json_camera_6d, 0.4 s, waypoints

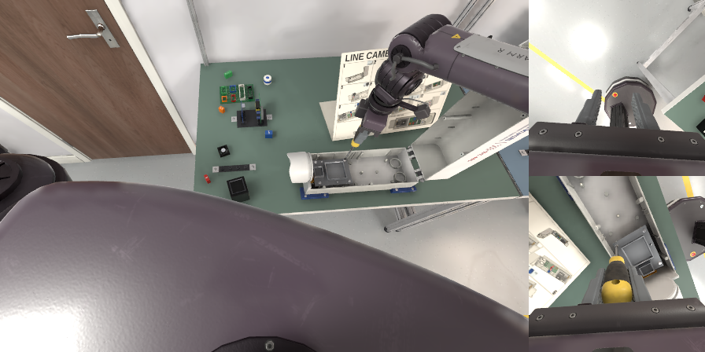R 278 -121 659, 0 41 91, -35 85 -38, 31. L -485 61 570, 0 41 91, 76 -59 27, 44. Base. Head 20 66. Camera 1600, 0 -41 -91
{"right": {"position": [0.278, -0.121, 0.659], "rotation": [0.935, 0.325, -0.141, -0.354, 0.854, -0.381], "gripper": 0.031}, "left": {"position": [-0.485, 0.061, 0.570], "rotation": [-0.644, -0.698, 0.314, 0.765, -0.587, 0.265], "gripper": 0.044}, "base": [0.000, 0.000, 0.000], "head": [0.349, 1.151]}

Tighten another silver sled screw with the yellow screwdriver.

{"right": {"position": [0.281, -0.121, 0.663], "rotation": [0.283, 0.877, -0.389, -0.959, 0.259, -0.115], "gripper": 0.000}, "left": {"position": [-0.486, 0.061, 0.570], "rotation": [-0.644, -0.697, 0.314, 0.765, -0.587, 0.265], "gripper": 0.044}, "base": [0.000, 0.000, 0.000], "head": [0.348, 1.151]}
